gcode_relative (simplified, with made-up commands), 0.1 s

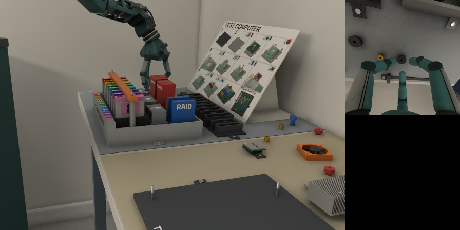R 526 -141 44, -2 7 -100, -34 94 7, 35, tips 0 -26 153, 22 13 153, -22 13 153. Base. Camera -569 -655 331, 88 35 -32, 37 -93 3

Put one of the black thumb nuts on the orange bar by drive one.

G91 G1 X-0.2 Y-0.9 Z-4.5 A0.0 B0.0 C0.0 S35.3
